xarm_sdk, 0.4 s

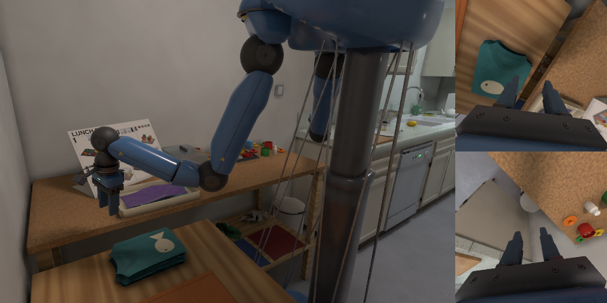R 340 -714 172, 27 -26 -93, 70 72 0, 35. L 404 529 105, 12 1 -99, 99 10 12, 47. Base. Camera -361 807 516, 66 -70 -29, -72 -69 2
right.set_servo_cartesian([339.7, -714.3, 171.6, 180.0, 22.2, 135.6])
right.set_gripper_position(317)
left.set_servo_cartesian([403.9, 528.9, 104.7, 172.9, 0.0, 95.9])
left.set_gripper_position(425)
base.move(0.0, 0.0, 0.0)

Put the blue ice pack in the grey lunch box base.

right.set_servo_cartesian([339.7, -713.9, 171.7, 180.0, 22.2, 135.7])
left.set_servo_cartesian([403.9, 529.0, 104.6, 172.9, 0.0, 95.9])
base.move(-9.4, -18.9, 3.2)
